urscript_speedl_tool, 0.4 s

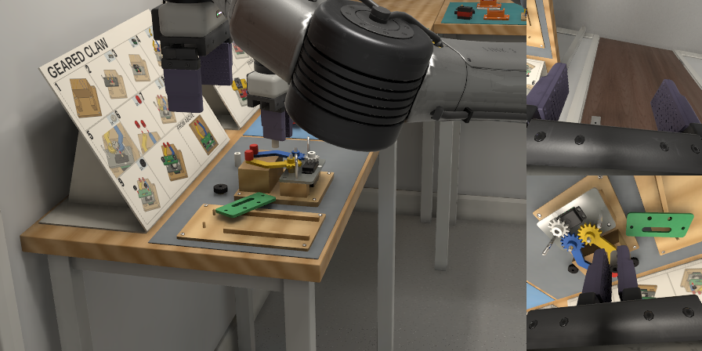R 3 480 1351, -1 100 0, -54 0 -84, 11. L -84 290 973, 0 100 0, -28 0 -96, 94. Camera 605, -2 38 92, 100 4 0

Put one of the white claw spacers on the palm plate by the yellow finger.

speedl(in_tool([0.056, -0.021, 0.008, 0.01, -0.01, 0.12]), a=5) # right
rq_move(235) # right
speedl(in_tool([0.000, 0.000, 0.000, 0.00, 0.00, 0.00]), a=5) # left
rq_move(0) # left
